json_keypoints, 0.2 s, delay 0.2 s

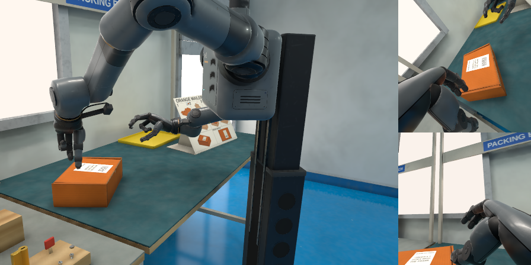R 352 -246 1004, 82 33 -47, 57 -52 64, 57, tips 17 10 124, 27 83 125, 6 83 125, -13 41 67. L 512 76 1009, 0 0 -100, -32 95 0, 57, tips 17 -10 123, 27 -83 125, 6 -84 125, -13 -40 66. Base. Camera 320 924 1299, -17 -95 -24, -99 17 4
{"right": {"points": [253.9, -285.8, 1060.0, 330.2, -225.9, 979.7, 374.1, -265.5, 1028.3], "thumb": [17.0, 10.2, 123.9], "index": [26.9, 83.2, 124.7], "middle": [5.6, 83.3, 124.6], "ring": [-13.1, 40.5, 66.6]}, "left": {"points": [512.6, 76.1, 1128.8, 499.8, 112.8, 1009.0, 524.4, 40.0, 1008.7], "thumb": [17.0, -10.1, 123.2], "index": [26.9, -83.4, 124.8], "middle": [5.6, -83.7, 124.5], "ring": [-13.1, -40.5, 66.4]}, "base": [0.0, 0.0, 0.000]}

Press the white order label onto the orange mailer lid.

{"done": true}
